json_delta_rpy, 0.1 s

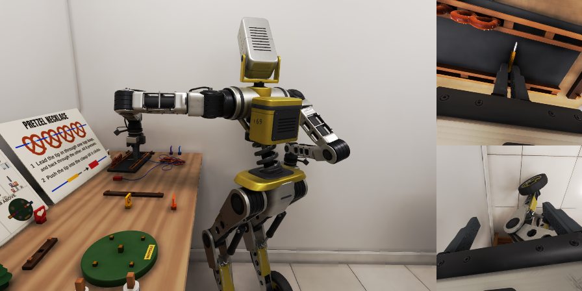R 80 -302 661, 0 -2 -100, -96 30 0, 110. L 462 394 805, 0 1 -100, 81 -58 0, 7. Base. Camera -709 678 1208, 80 -53 -27, -54 -84 4

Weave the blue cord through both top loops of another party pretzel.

{"left": {"position": {"x": -0.1, "y": 0.1, "z": 0.4}, "rotation": {"roll": 0.0, "pitch": 0.0, "yaw": 0.2}, "grip": 0.00}}
